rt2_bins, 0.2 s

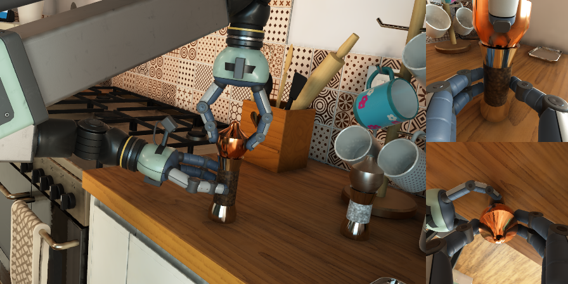R 691 -88 1058, 0 0 -100, 65 -76 0, 46, tips 0 -31 145, 12 31 146, -12 32 146. L 685 -82 974, 63 -76 -17, -77 -64 0, 30, tips 0 24 145, 12 -24 146, -12 -24 146. Camera 187 -589 1225, 66 71 -25, 75 -65 11

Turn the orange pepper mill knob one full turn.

0 128 128 129 128 128 44 193 128 128 128 128 128 128 128 128 128 128 128 128 128 128 128 224 128 128 128 128 128 128 128 128 128
